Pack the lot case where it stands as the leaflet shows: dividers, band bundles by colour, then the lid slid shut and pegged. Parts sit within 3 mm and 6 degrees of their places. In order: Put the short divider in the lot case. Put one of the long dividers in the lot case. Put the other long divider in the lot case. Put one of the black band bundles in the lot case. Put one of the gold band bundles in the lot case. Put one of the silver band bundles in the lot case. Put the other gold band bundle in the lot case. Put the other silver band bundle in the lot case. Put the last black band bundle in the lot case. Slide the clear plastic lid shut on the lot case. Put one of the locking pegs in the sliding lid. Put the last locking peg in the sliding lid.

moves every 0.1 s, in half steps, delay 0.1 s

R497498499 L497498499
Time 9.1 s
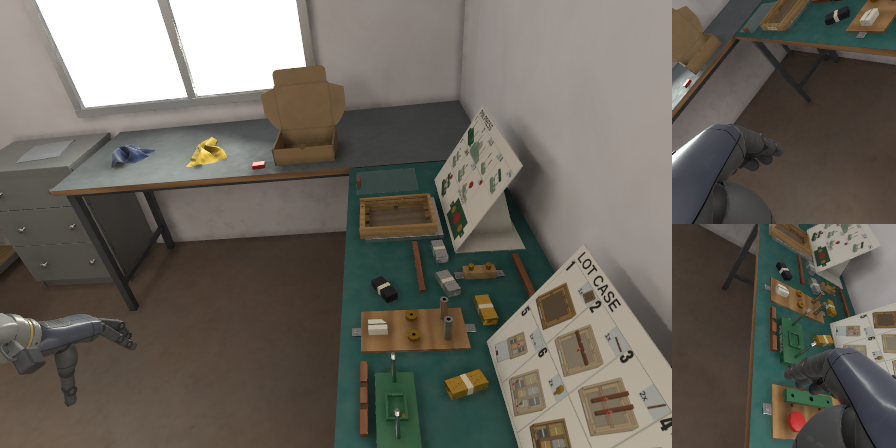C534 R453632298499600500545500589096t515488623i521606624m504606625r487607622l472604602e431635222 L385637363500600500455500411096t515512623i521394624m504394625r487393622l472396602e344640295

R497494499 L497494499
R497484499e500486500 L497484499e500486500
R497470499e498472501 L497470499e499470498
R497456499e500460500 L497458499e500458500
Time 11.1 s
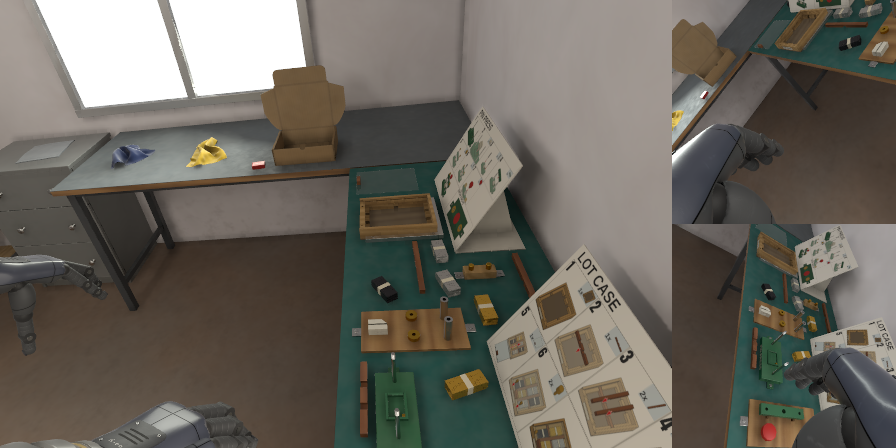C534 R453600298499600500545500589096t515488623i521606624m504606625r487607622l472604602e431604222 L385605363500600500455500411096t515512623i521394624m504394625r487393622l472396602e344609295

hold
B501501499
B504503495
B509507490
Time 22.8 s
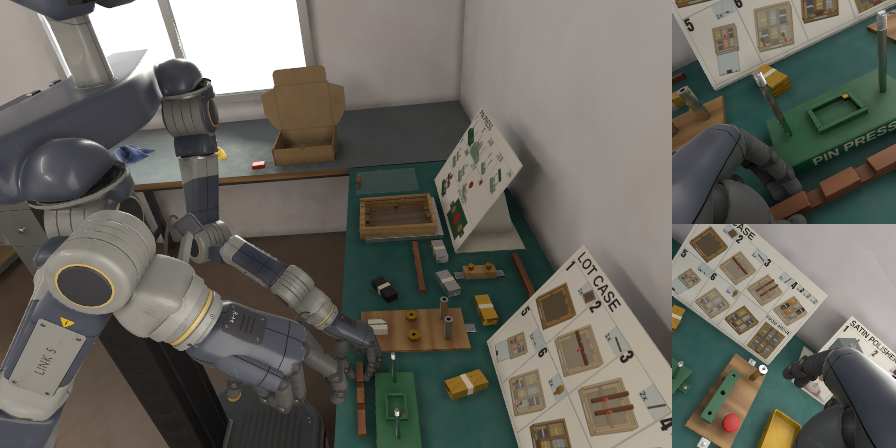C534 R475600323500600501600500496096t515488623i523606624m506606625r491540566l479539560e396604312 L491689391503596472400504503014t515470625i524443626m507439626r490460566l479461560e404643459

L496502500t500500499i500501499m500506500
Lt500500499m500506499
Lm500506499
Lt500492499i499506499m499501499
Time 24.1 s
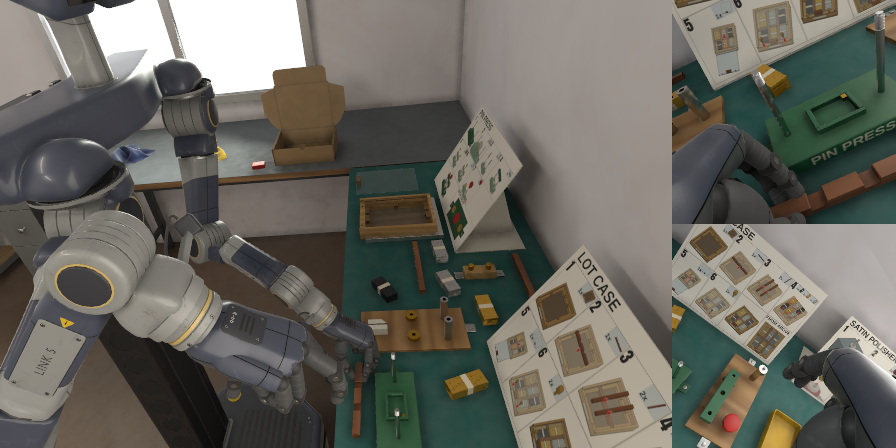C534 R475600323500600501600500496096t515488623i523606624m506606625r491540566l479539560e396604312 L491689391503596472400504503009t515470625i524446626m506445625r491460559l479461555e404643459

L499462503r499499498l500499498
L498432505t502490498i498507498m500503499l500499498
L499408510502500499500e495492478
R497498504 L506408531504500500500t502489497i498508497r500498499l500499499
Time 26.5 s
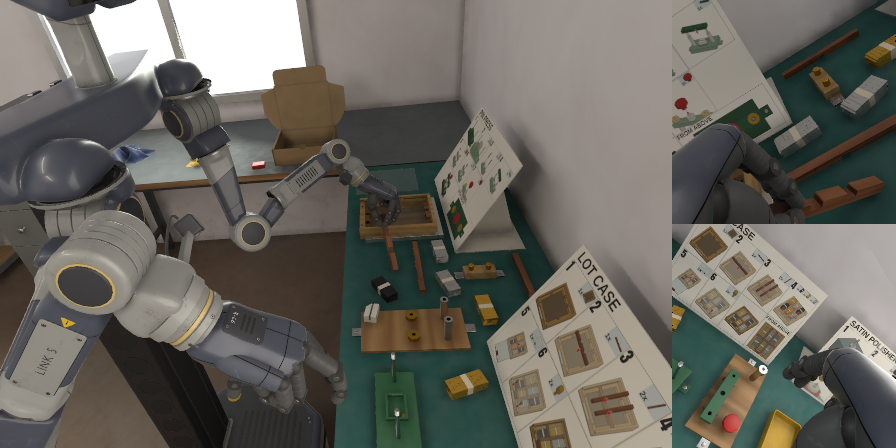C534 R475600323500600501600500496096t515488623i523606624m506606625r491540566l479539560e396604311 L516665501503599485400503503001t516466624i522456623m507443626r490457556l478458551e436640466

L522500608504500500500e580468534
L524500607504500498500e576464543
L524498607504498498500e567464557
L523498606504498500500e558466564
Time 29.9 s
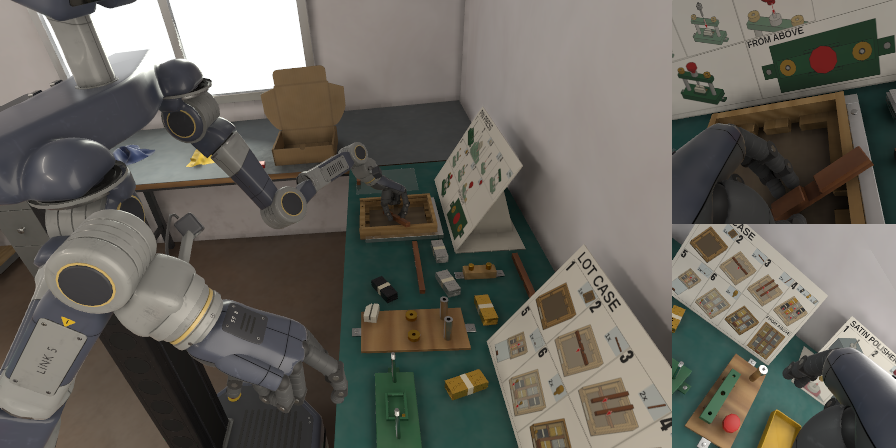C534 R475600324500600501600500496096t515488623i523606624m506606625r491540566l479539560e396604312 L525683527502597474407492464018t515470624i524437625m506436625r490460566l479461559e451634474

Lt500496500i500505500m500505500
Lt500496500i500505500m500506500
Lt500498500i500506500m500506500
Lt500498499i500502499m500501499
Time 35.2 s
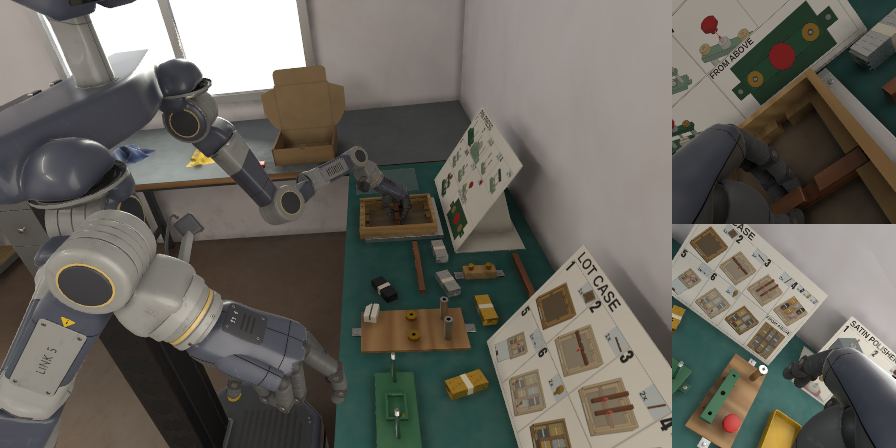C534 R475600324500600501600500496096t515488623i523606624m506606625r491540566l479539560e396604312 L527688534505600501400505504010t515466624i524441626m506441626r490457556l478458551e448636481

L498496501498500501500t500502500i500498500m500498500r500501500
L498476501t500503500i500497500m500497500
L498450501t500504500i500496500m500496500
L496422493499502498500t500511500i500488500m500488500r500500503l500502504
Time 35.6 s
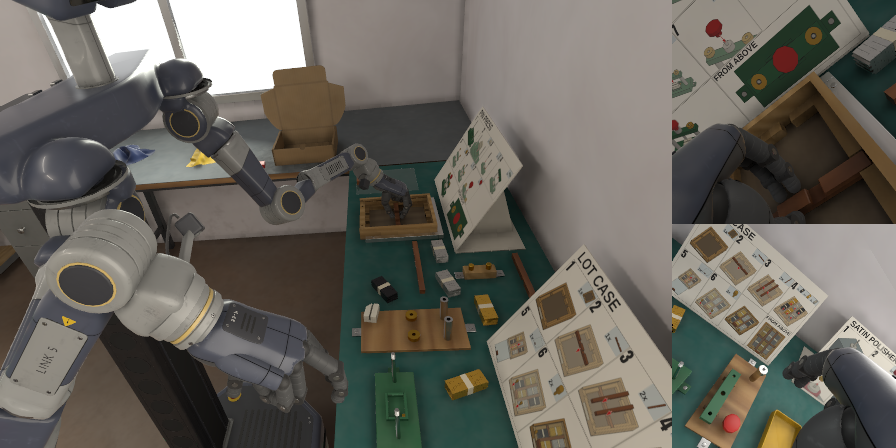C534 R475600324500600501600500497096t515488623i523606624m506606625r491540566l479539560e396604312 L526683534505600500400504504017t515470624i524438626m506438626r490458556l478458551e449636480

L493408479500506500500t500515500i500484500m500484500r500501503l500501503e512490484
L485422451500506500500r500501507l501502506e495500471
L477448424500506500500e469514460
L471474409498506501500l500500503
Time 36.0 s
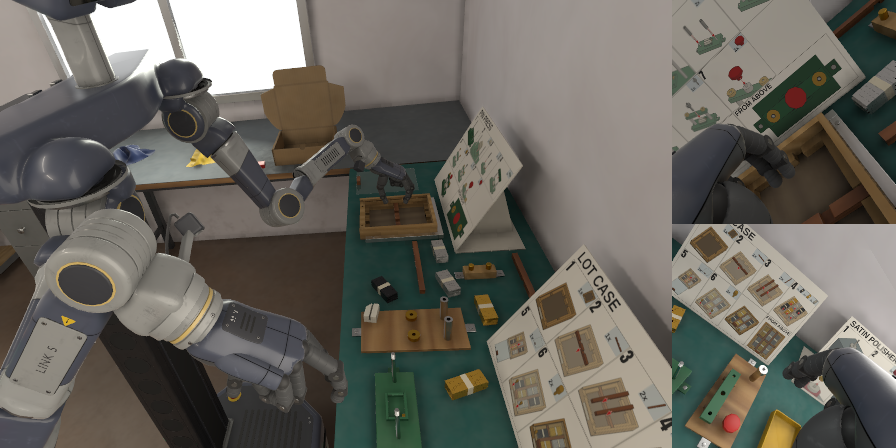C534 R475600324500600501600500496096t515488623i523606624m506606625r491540566l479539560e396604312 L524667524505600501400505508047t515484624i524422626m506422626r490460563l479461557e446636474

L471490400498506501500r500500502l500500502
L470500398r500500502
L470500398498504501500
L469500401498506501500r500500501l500500501
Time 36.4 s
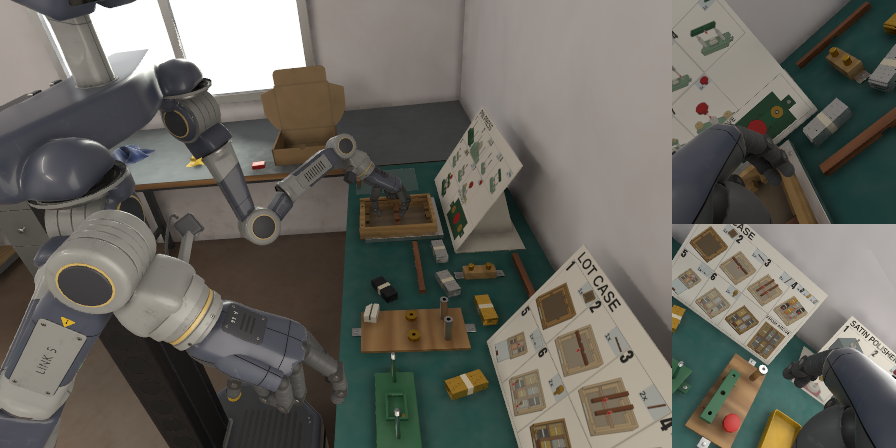C534 R475600323500600501600500496096t515488623i523606624m506606625r491540566l479539560e396604312 L518665501505600500401505512048t515485624i524422626m506422626r490460565l478461559e430643468

L471500400498506501500e430518501
L470500398500504500500e434514508
L470500398500504500500
L469500401498506501500
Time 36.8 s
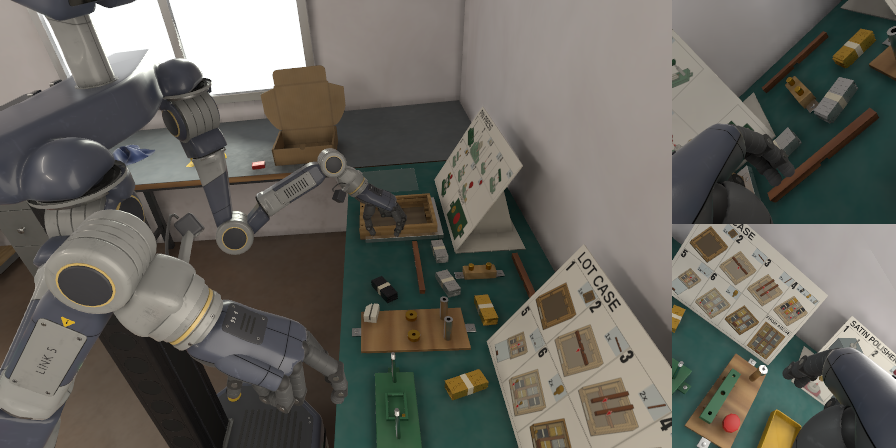C534 R475600323500600501600500496096t515488623i523606624m506606625r491540566l479539560e396604312 L512666479505600500401505515048t515485624i524422626m506422626r490460566l478461559e415646471

L469500401498506501500
L471500400498504501500
L471500400498504501500
L470500398498506501500
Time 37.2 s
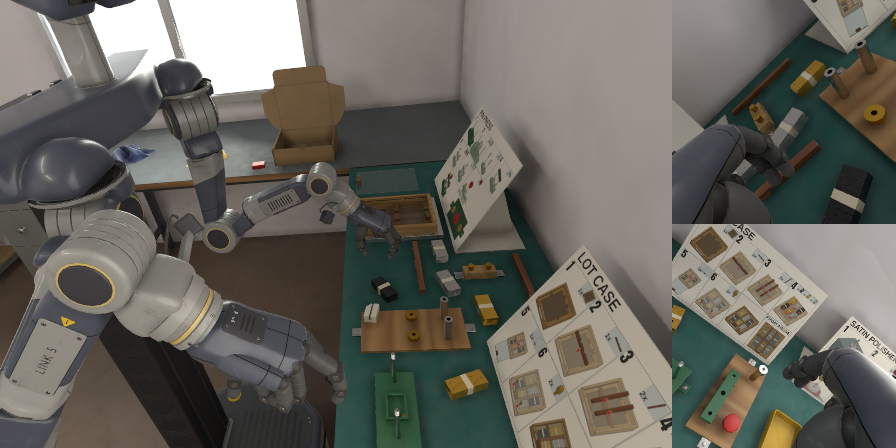C534 R475600324500600501600500496096t515488623i523606624m506606625r491540566l479539560e396604312 L506666456504600500402504519048t515485624i524422626m506422626r490460566l478461559e409647476

L471502400500506500500
L473512408500504500500
L476524422498504501500
L484534454498504501500
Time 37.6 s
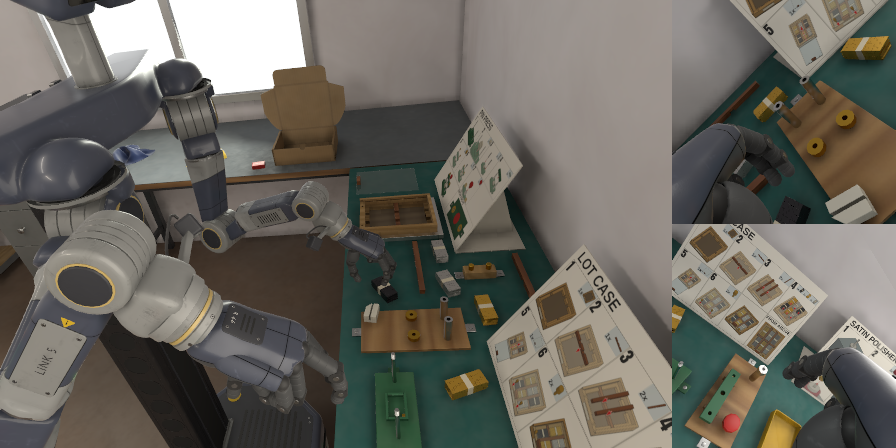C534 R475600323500600501600500496096t515488623i523606624m506606625r491540566l479539560e396604312 L500669436504600499403504522048t515485624i524422626m506422626r490460566l478461559e408647475

L493536483
L496524497
hold
hold
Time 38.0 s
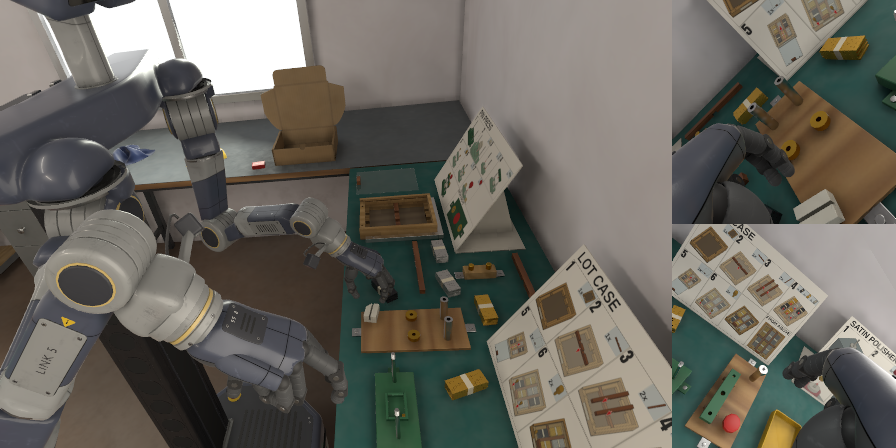C534 R475600324500600501600500497096t515488623i523606624m506606625r491540566l479539560e396604312 L499674433504600499403504523048t515485624i524422626m506422626r490460566l478461559e407647477

hold
hold
hold
L500498504
hold
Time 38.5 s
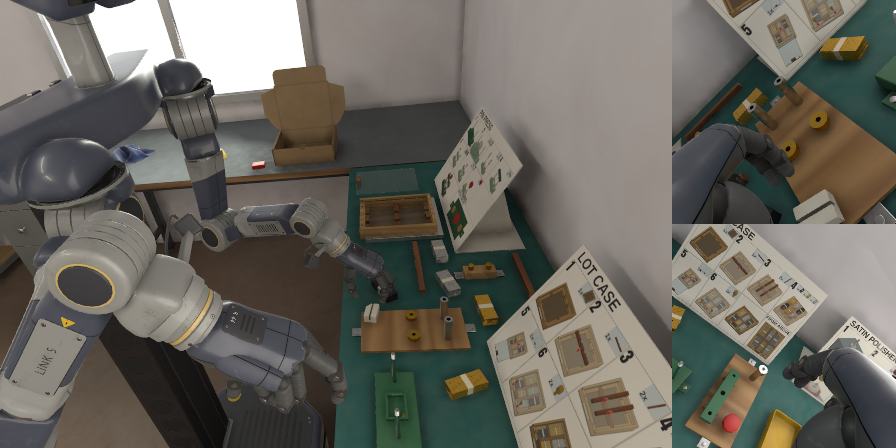C534 R475600324500600501600500496096t515488623i523606624m506606625r491540566l479539560e396604312 L500674433504600499403504523048t515485624i524422626m506422626r490460566l478461559e407647477

hold
hold
L498514501
L500532500499502498500
L500544500
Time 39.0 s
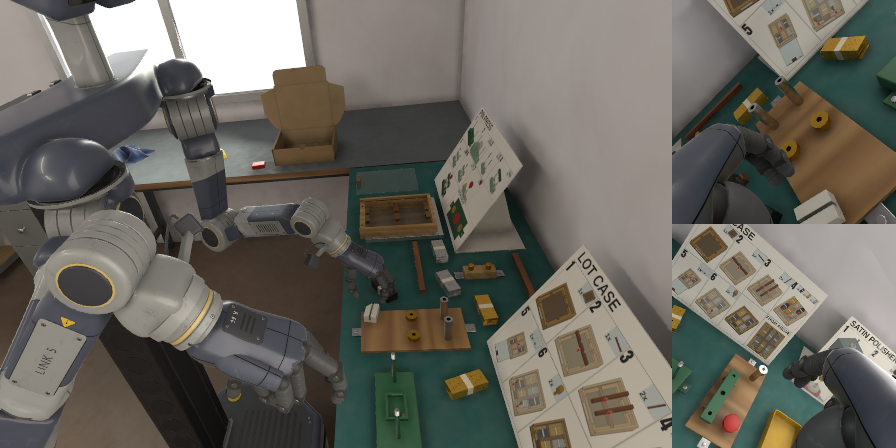C534 R475600323500600501600500496096t515488623i523606624m506606625r491540566l479539560e396604312 L500676433504600499403504523048t515485624i524422626m506422626r490460566l478461559e407648478

L498546501
L496538502500500500500
L496528502
L498514501
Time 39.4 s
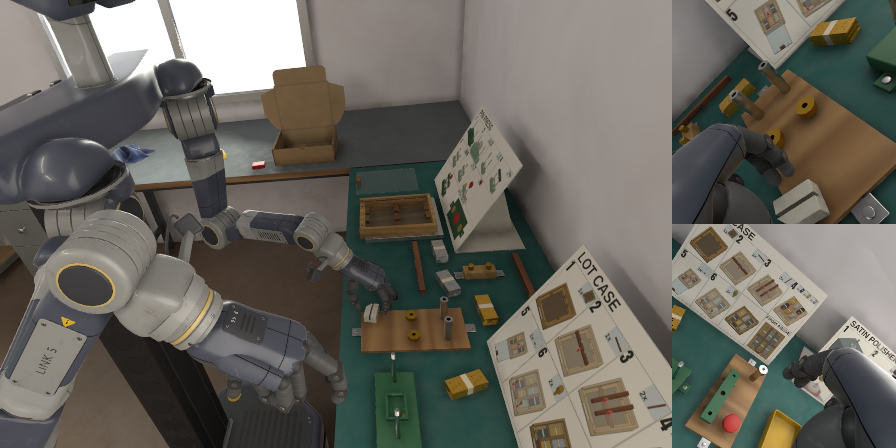C534 R475600324500600501600500496096t515488623i523606624m506606625r491540566l479539560e396604312 L500685433504600499403504524048t515485624i524422626m506422626r490460566l478461559e406648481

L498504501
hold
hold
Lt500495500i500506499m500506499
hold
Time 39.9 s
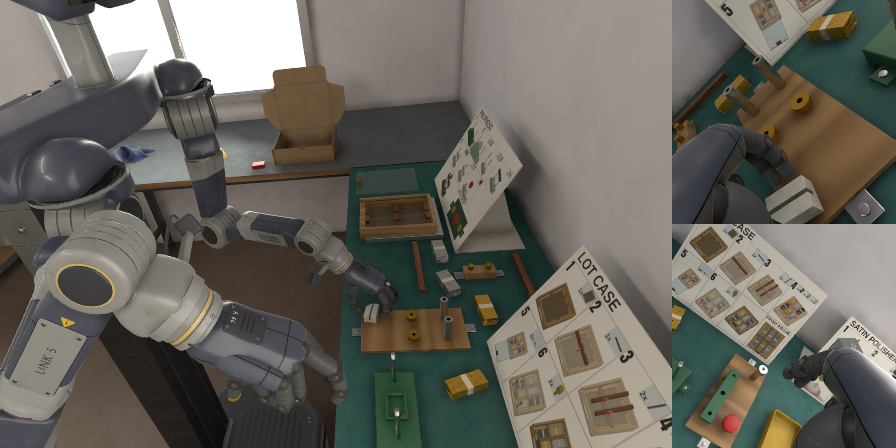C534 R475600324500600501600500496096t515488623i523606624m506606625r491540566l479539560e396604312 L500686433504600499403504524048t515485624i524422626m506422626r490460566l478461559e406648481

Lt500495500i500505500m500506500
Lt500496500i500504500m500505500
Lt500496500m500505500
Lt500496500i500504500m500505500
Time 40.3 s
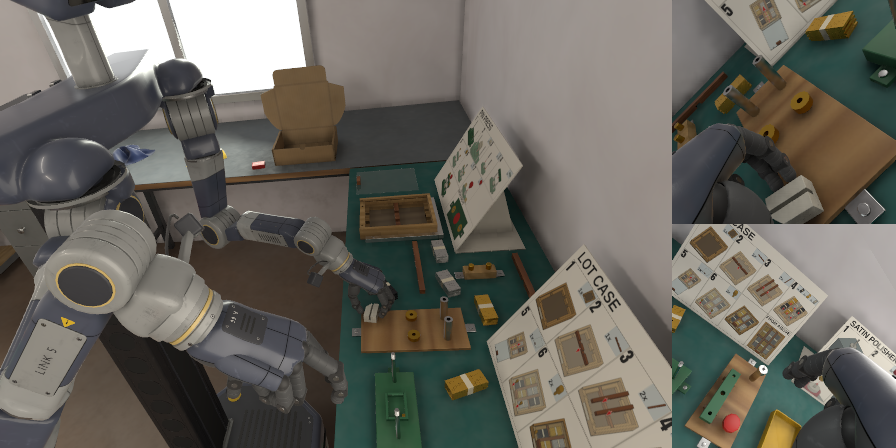C534 R475600324500600501600500496096t515488623i523606624m506606625r491540566l479539560e396604312 L500686433504600499403504524034t515479624i524429625m506430625r490460566l478461559e406648481

Lt500496500i500504500m500505500
Lt500496500i500504500m500505500
Lt500501500i500504500m500500499
Lt500498499i500499500m500501499
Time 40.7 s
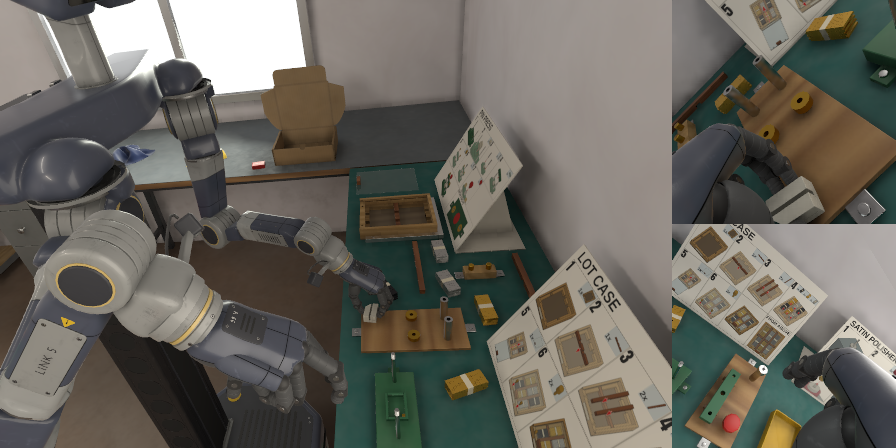C534 R475600324500600501600500496096t515488623i523606624m506606625r491540566l479539560e396604312 L500686433504600499403504524027t515476625i524433625m506434626r490460566l478461559e406648481

Lt500492499i500501500m500504499r500500499l501500499
Lt501486497i499503499m500506498r500500497l501500497
Lt501485496i499506498m499508497
Li499507498r500500497l501500497
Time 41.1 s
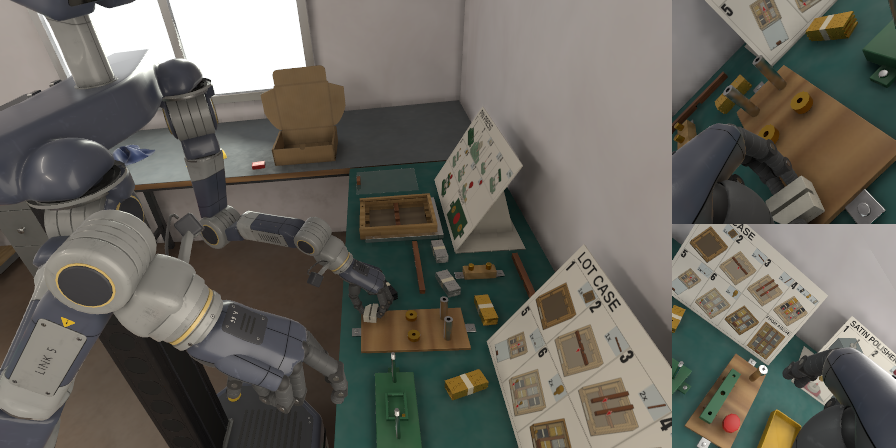C534 R475600324500600501600500496096t515488623i523606624m506606625r491540566l479539560e396604312 L500686433504600499403504524026t516475624i524433625m507434625r490460564l479461558e406648481

Lm499509497r500500497
Ll500500498
Lt500486497m500508498r500500497l500500498
hold
Lr500499497l500499498
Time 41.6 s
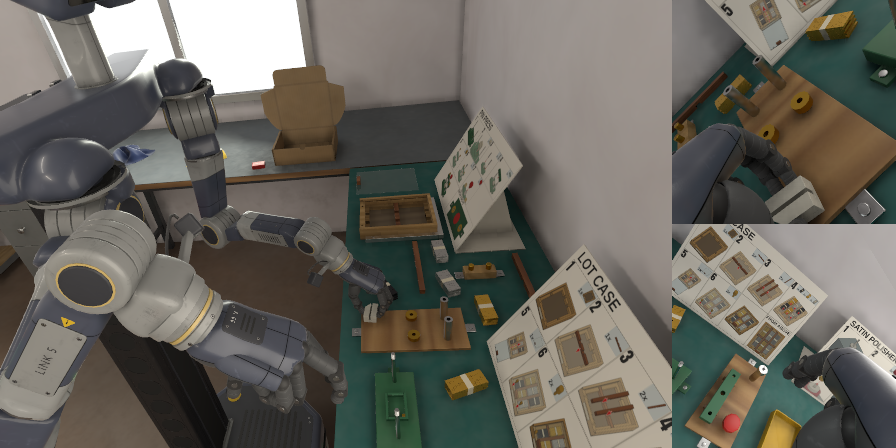C534 R475600324500600501600500496096t515488623i523606624m506606625r491540566l479539560e396604312 L500686433504600499403504524025t515475624i523434625m506435625r490460560l479461554e406648481

L499496503500504500500
L499492503500512500500
L498488501500522500500m500508497r499499499l500499499
L499486498500532500500
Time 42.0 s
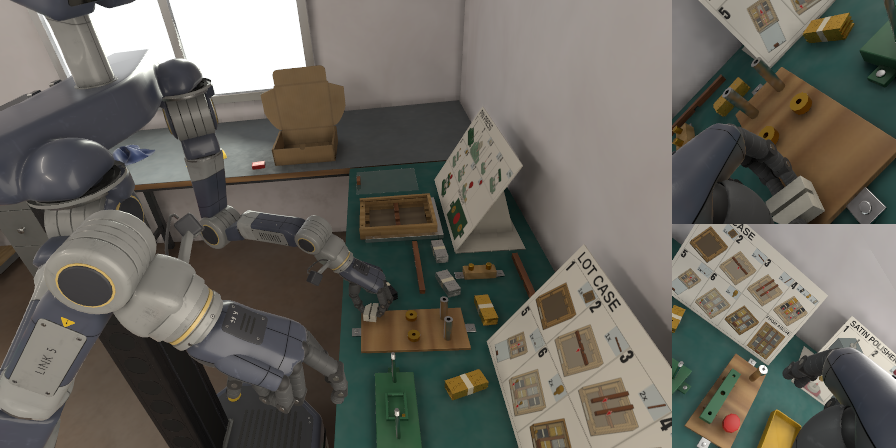C534 R475600323500600501600500496096t515488623i523606624m506606625r491540566l479539560e396604312 L500685433504600499405504530025t515475624i523434625m506435626r490459557l479460552e406648481

L501484497500536500500
L500486496499536498500r500499499l500499499
L500492491499536498500e509498475
L502494487500538500500e513496466
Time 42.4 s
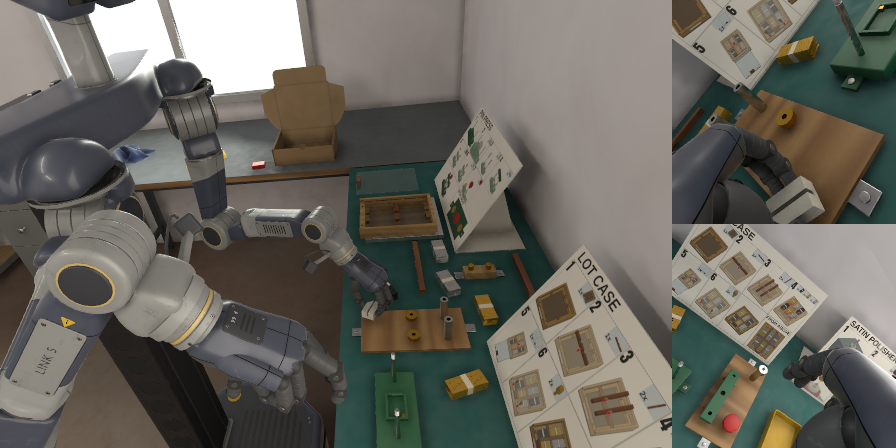C534 R475600324500600501600500496096t515488623i523606624m506606625r491540566l479539560e396604312 L500683432504600498416505554025t515475624i524434625m507435626r490458556l478458551e407648477

L500496484500538500500
L501498486500536500500
L503500485498536501500
L503498485498538501500
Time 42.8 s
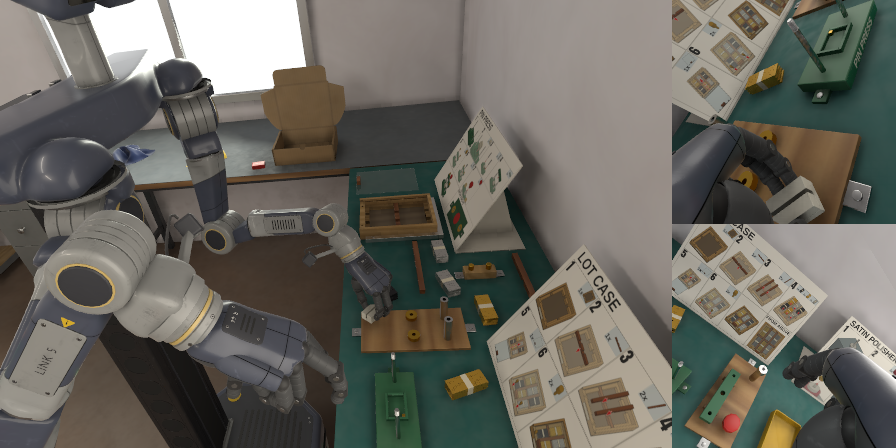C534 R475600323500600501600500496096t515488623i523606624m506606625r491540566l479539560e396604312 L501682428503600497434504575025t515475624i524434625m507435626r490458556l478458551e412646471

L503498485500538500500
L503500485502536499500
L501500486500536500500
L501502486500536500500
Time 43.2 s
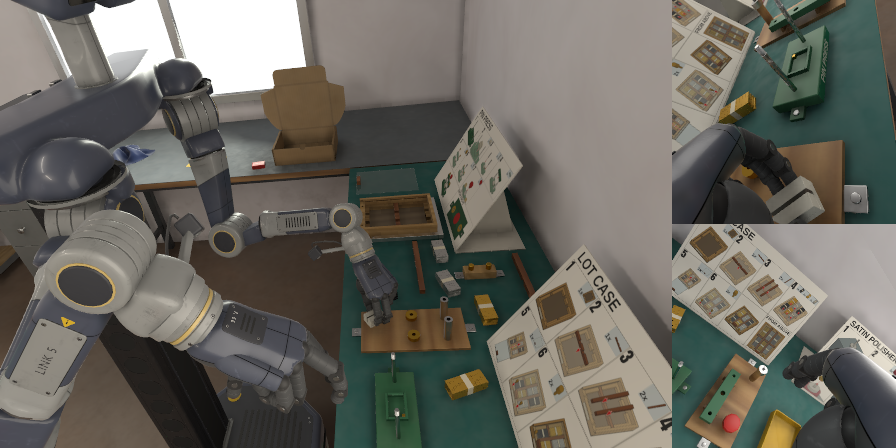C534 R475600323500600501600500496096t515488623i523606624m506606625r491540566l479539560e396604312 L502682424502600496458504591025t515475624i524434625m507435626r490458556l478458551e420644465

L501504488500536500500
L501506493500536500500
L501510497500536500500
L499512498500534500500
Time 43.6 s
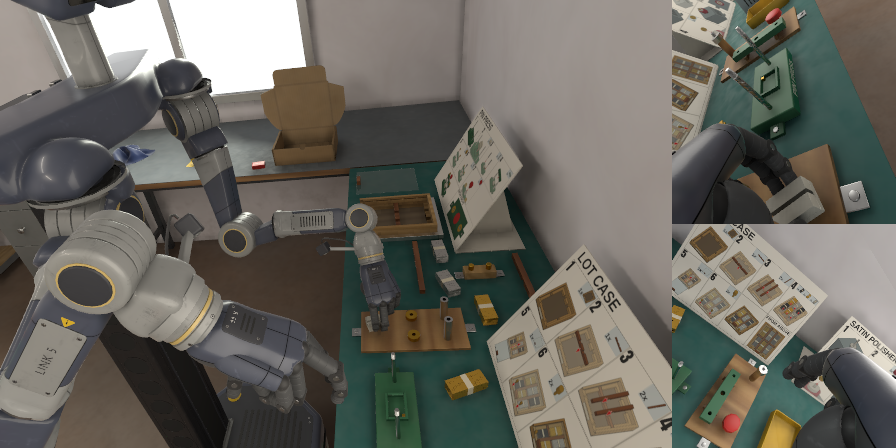C534 R475600323500600501600500496096t515488623i523606624m506606625r491540566l479539560e396604312 L502684422501600496485504599025t515475624i524434625m507435626r490458556l478458551e428641461

L498510501498528501500
L498506501500520500500
L498504501500510500500
L498500501500504500500
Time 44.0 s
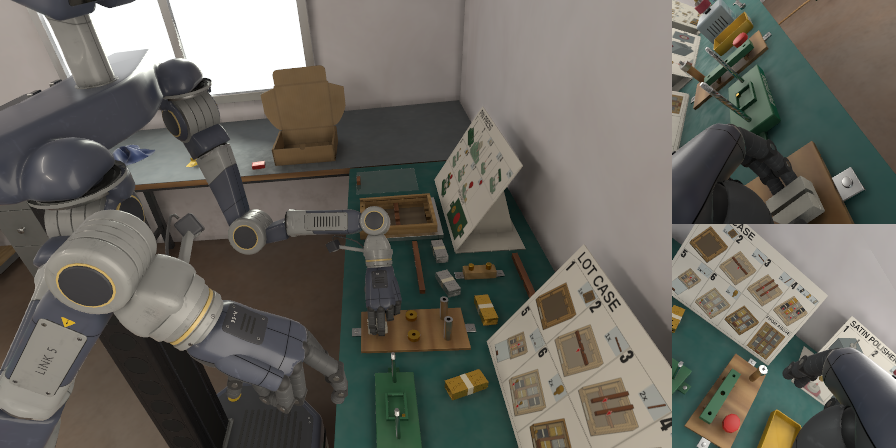C534 R475600324500600501600500496096t515488623i523606624m506606625r491540566l479539560e396604312 L503686421500600496503504600025t515475624i524434625m507435626r490458556l478458551e432639460

hold
hold
hold
hold
L498500501499500498500t500493499i500503500m500504499
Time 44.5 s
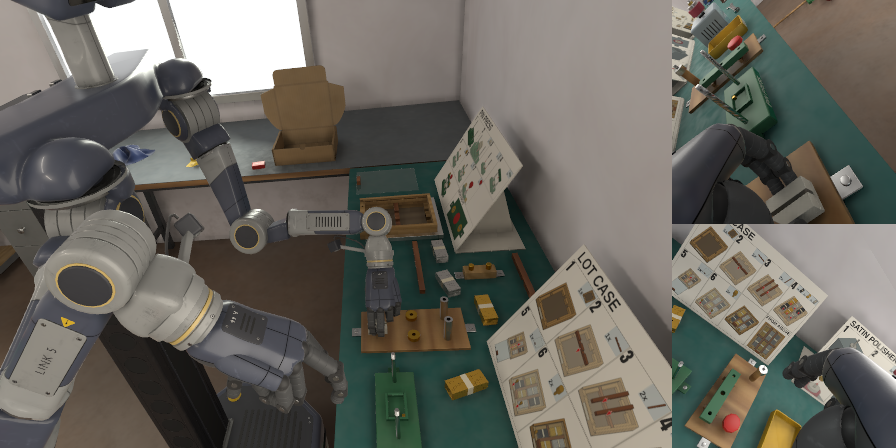C534 R475600324500600501600500496096t515488623i523606624m506606625r491540566l479539560e396604312 L503686421500600496504504600025t515475624i524434625m507435626r490458556l478458551e433639460

Lt500499500i500501500m500501500
L497498504t500501500i500498500m500498500
L497494504t500502500i500497500m500497500
L498474501t500503500i500496500m500496500
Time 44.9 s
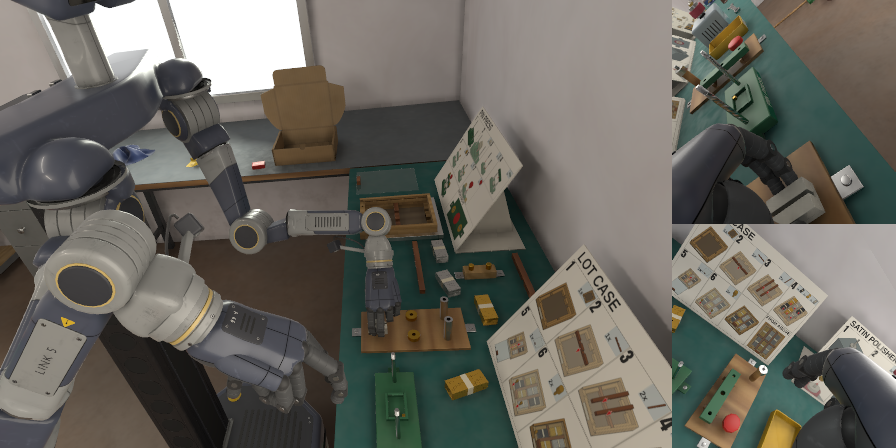C534 R475600324500600501600500496096t515488623i523606624m506606625r491540566l479539560e396604312 L502686421500600496504504600029t515477625i524433625m507433626r490458556l478458551e432640461

L498450501t500507500i500492500m500490500r500501502l500501501e506494485
L498430501i500492500m500490500r500503503l501502505
L498422501i500494500r500501506l500501503
L498432501r500501504l501501505
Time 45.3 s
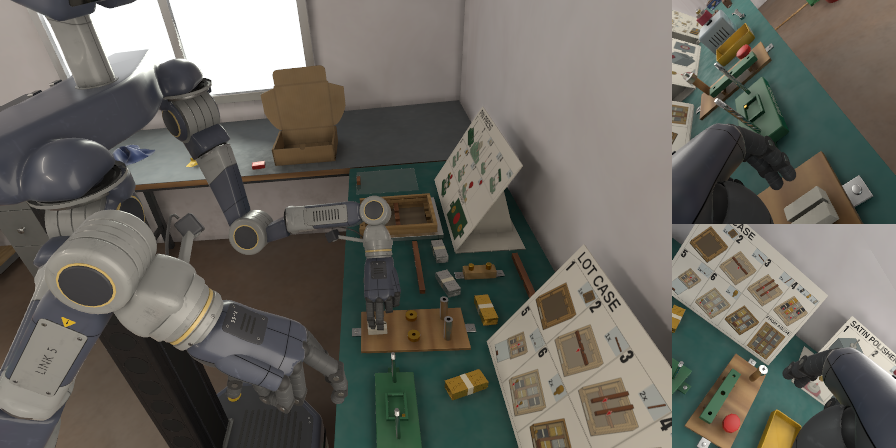C534 R475600323500600501600500496096t515488623i523606624m506606625r491540566l479539560e396604311 L503674421501600495504505600044t515483625i524424625m507423626r490460559l478460554e434638458

L499452503501500502500l501501504
L499476503i500499500r500500502
L499492503r500500502l500500502
Lr500500502
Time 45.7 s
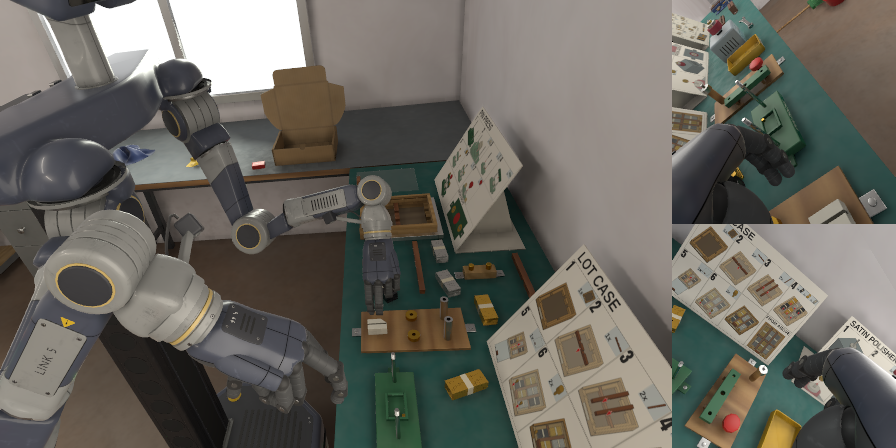C534 R475600324500600501600500496096t515488623i523606624m506606625r491540566l479539560e396604311 L503666421500600496504504600047t515484624i524422625m507422626r490460563l479461558e435637457

L496498502r500500502l500500501
Lr500500502
hold
B502505500
B505512500
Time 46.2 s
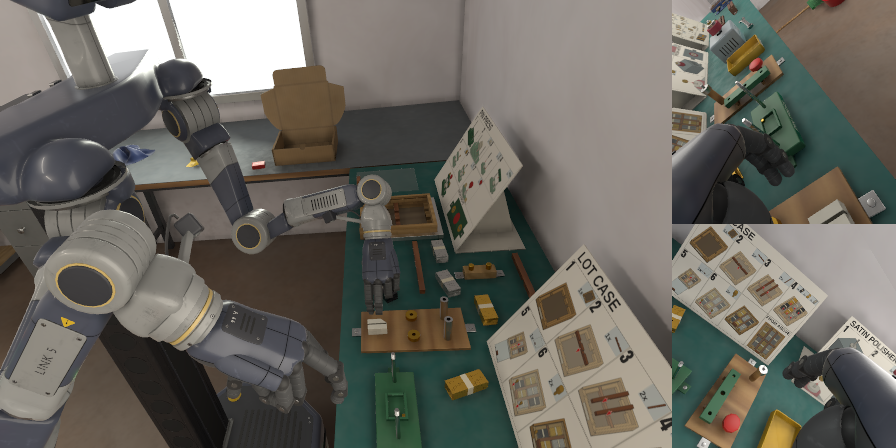C534 R475600324500600501600500496096t515488623i523606624m506606625r491540566l479539560e397604312 L503665422500600496504504600047t515484624i524422625m507422626r490460566l478461559e436637458

B508521500
B512530500
B515539500
B518545500
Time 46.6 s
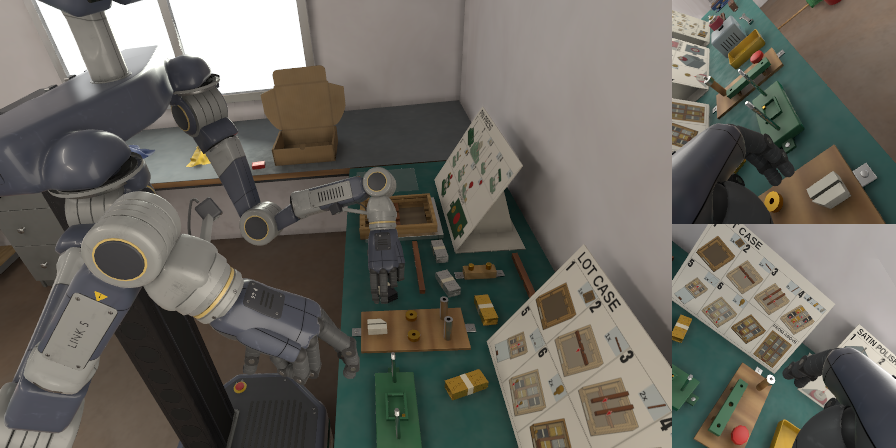C534 R480600336500600501600500496096t515488623i523606624m506606625r491540566l479539560e402603324 L508666434500600496504504600047t515484624i524422625m507422626r490460566l478461559e441637470

B520551500
B522556499
B523559499
B524562500
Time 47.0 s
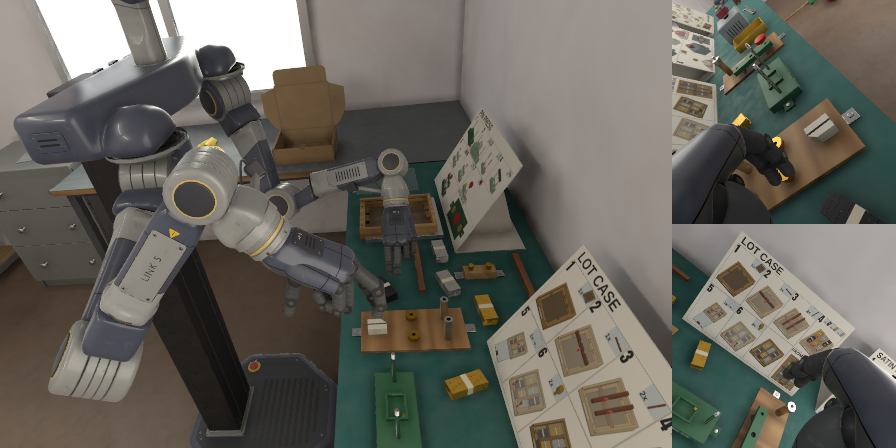C534 R491600360500600501600500496096t515488623i523606624m506606625r491540566l479539560e412604348 L518666457500600496505504600047t515484624i524422625m507422626r490460566l478461559e451637493

B525563500
B525563499
B524562499
B523560500
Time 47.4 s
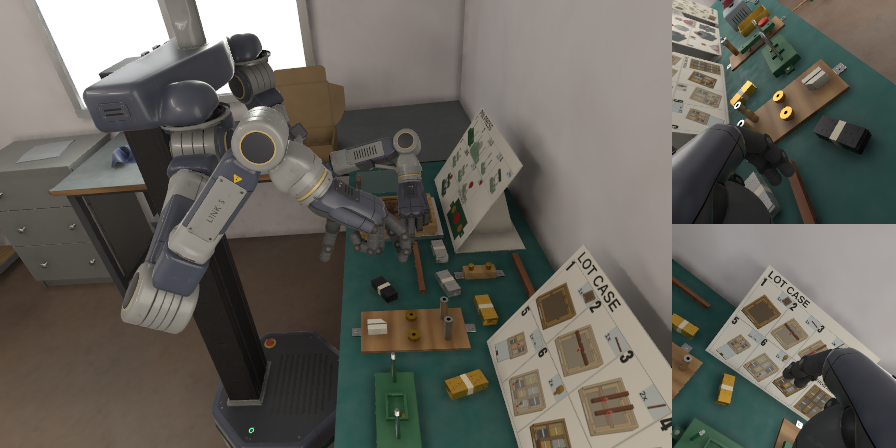C534 R502600387500600500600500496096t515488623i523606624m506606625r491540566l479539560e423604375 L530666485500600496505504600047t515484624i524422625m507422626r490460566l478461559e463637520

B522556500
B520551500
B518545500
B515538500
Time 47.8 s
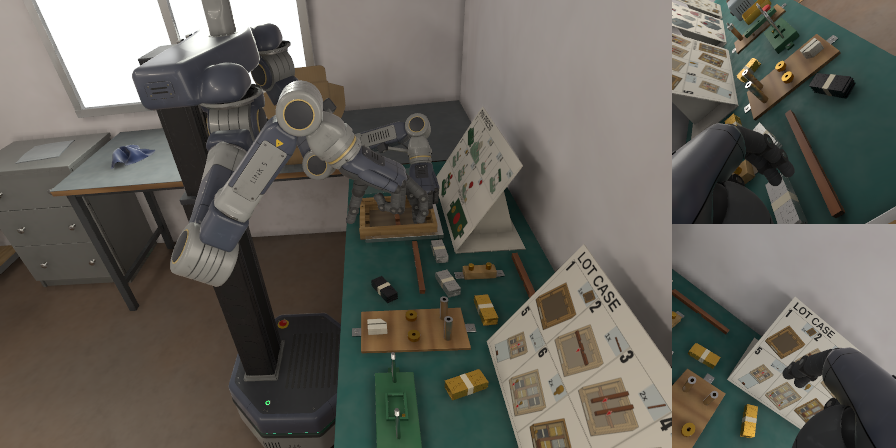C534 R512600410500600500600500496096t515488623i523606624m506606625r491540566l479539560e433604398 L540666507500600496505504600047t515484624i524422625m507422626r490460566l478461559e473637543

B512531500
B509523500
B505513499
B502505500
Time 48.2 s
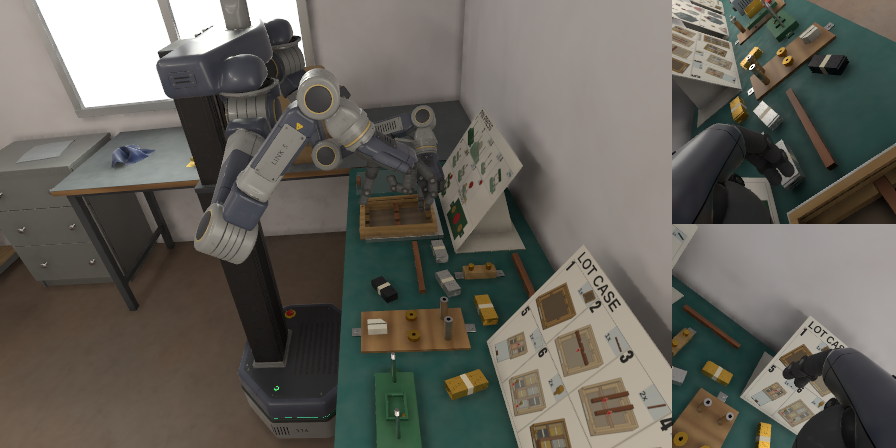C534 R517600420500600500600500496096t515488623i523606624m506606625r491540566l479539560e437604408 L544666518500600495505505600047t515484624i524422625m507422626r490460566l478461559e477637553

hold
hold
hold
hold
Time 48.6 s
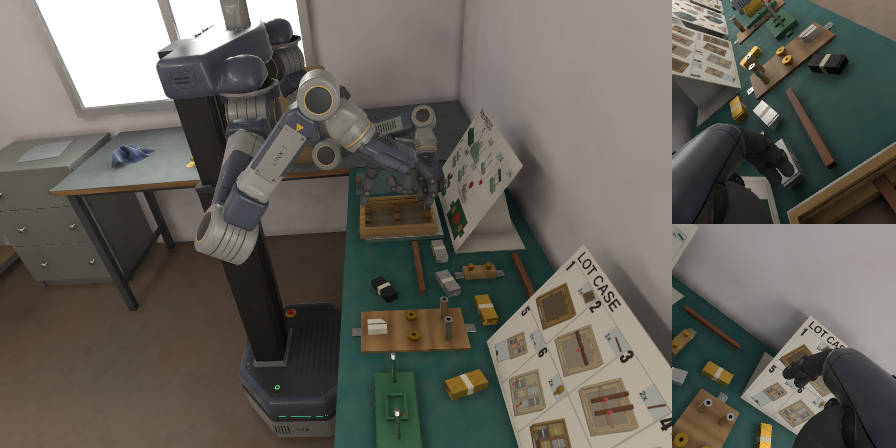C534 R516600419500600501600500496096t515488623i523606624m506606625r491540566l479539560e438604408 L544666517500600496505504600047t515484624i524422625m507422626r490460566l478461559e477637553

hold
hold
hold
R497502504t500501500i500498501m500499500 L497498504500498500500
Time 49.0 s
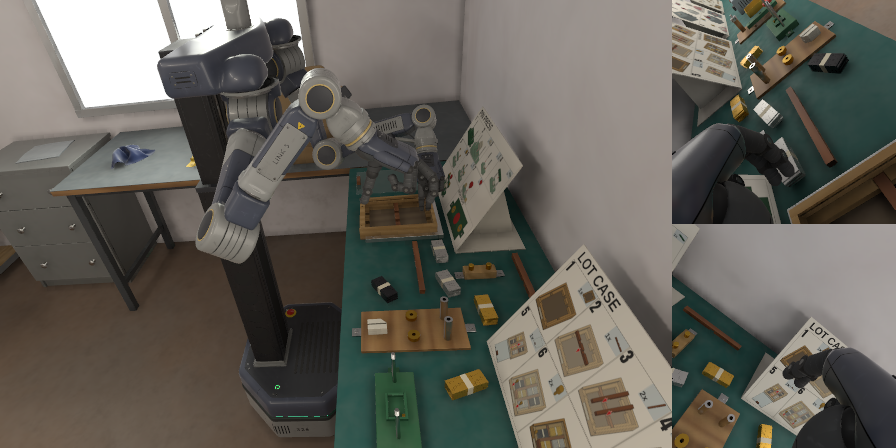C534 R517600420500600500600500496096t515488623i523606624m506606625r491540566l479539560e438604408 L544666518500600496505504600047t515484624i524422625m507422626r490460566l478461559e477637553

R503520523t500509501i500488501m500491500 L498494517500490500500
R510540544t500512501i500486501m500488500 L499488532500480500500
R515556562t500514501i501489500m500488500 L500484546500470500500
R518568572t500510500i501490499m500488500 L500482555500464500500
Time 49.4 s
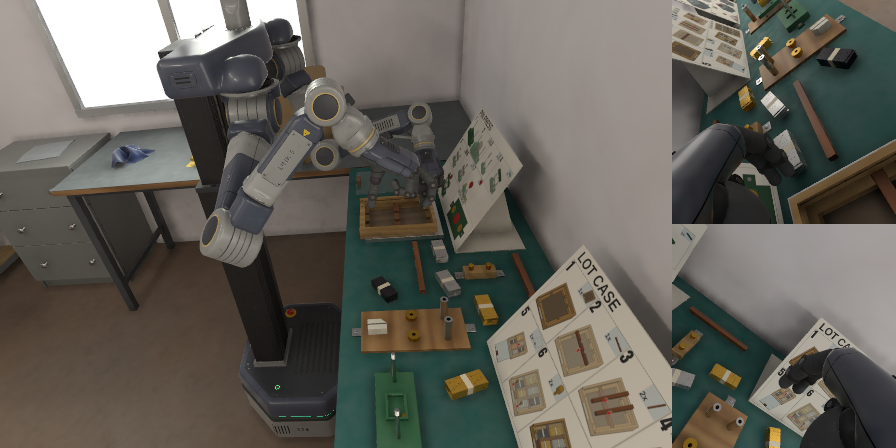C534 R519608428500600501600500496078t515500624i523591626m506594625r491540566l479539560e439610411 L545664523500600496490504599047t515484624i524422625m507422626r490460566l478461559e474639555

R519574576t500508500i500489500m500488500e507550530 L498482556500462500500
R518572575500498500500t500508500i500488500m500488500e506546531 L498482556500462500500
R515558560499490498500t500511500i500488500m501488500e505538529 L500480555500462500500
R510542544499480498500t500511500i500488500m501488500 L501480556500462500500
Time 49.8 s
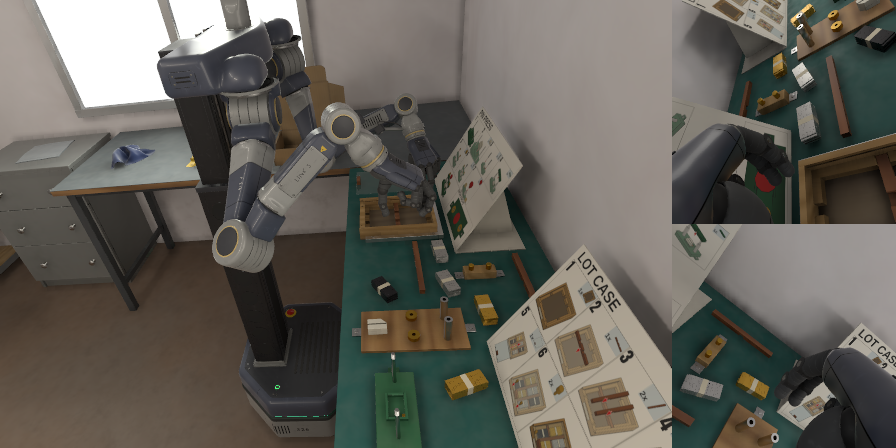C534 R523624443500600500600500499051t515512624i524577625m506579625r491540566l479539560e441620418 L545659535501600496462504593047t515484624i524422625m507422626r490460566l478461559e469642559

R507530530500470500500t500510500i500495500m500489500 L499482557500462500500
R503522523502464499500t500510500i500496500m500495500 L499482557500462500500
R503518521501462497500t500502499i500497499m500498499 L500482555500462500500
R504518520500462500500t501511498i499491499m500493498r499500498l500501498 L500482555500462500500
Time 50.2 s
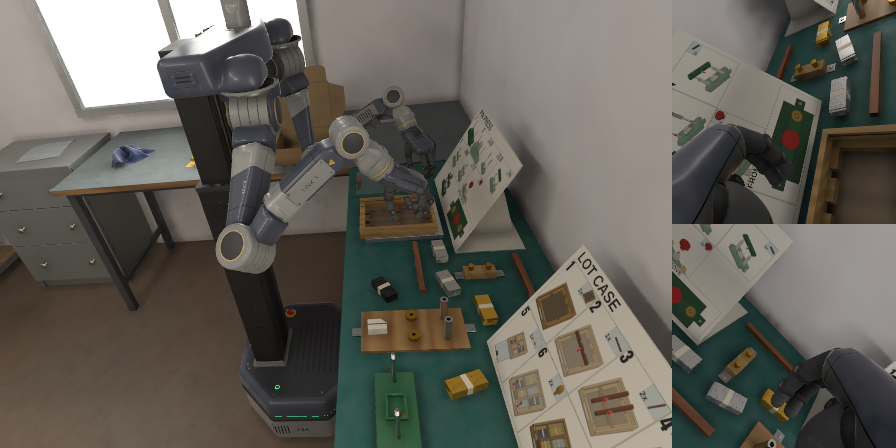C534 R525630448500600501597500525031t515523624i524569625m506569625r491540566l479539560e440623420 L545656547503600496437505578047t515484624i524422625m507422626r490460566l478461559e465644562

R504518520500462500500t500501500i500499500m500499500r499500500l500501500 L499482557502462499500e490504503
R503518519500462500500t500509498i500498499m500497499r500500499l500500499 L499480557502462499500
R504516520501464497500t499498501i500504501m500503501r500500501l500500501 L500480555500462500500
R504516520501464497500 L501482556500462500500
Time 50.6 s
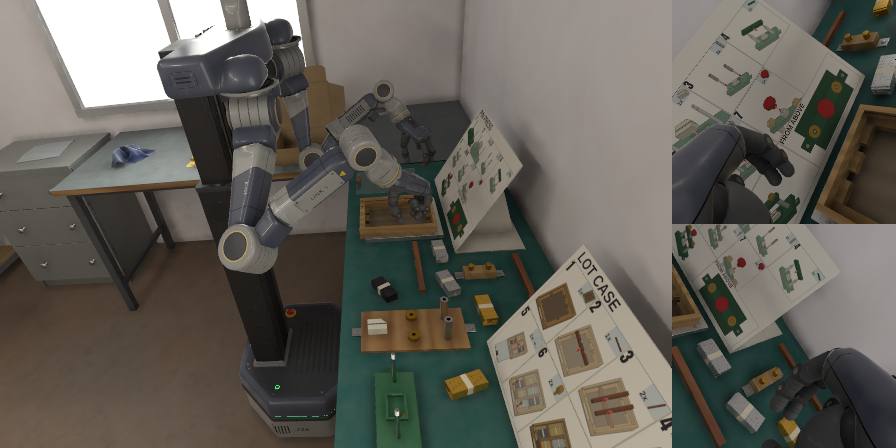C534 R526634452500600501586499551022t515529623i524566625m506566624r490540565l479539559e441623420 L545651559504600497417505556047t515484624i524422625m507422626r490460566l478461559e463645563

R503518521500462500500e512492493 L500482555500464500500
R503518521500462500500e516490491 L498484551500466500500
R503518519500462500500 L498486542500472500500
R503518519500462500500 L497490529500480500500
